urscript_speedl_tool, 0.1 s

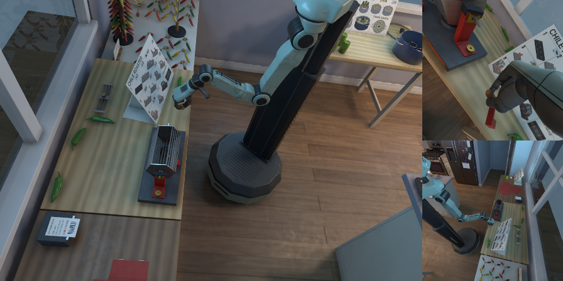R 29 1267 1101, 7 99 15, -95 11 -28, 4, tips 18 40 148, 21 73 150, 8 53 76, -13 51 68. Base. Camera 1352, 12 81 57, 99 -15 0

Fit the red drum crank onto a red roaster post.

speedl(in_tool([-0.021, 0.015, -0.038, 0.45, 0.70, 1.01]), a=5)
rq_move(255)
set_thumb([0.000, 0.000, 0.000])
set_index([0.000, 0.000, 0.000])
set_middle([0.000, 0.000, 0.000])
set_ring([0.000, 0.000, 0.000])
set_base([0.000, 0.000, 0.00])
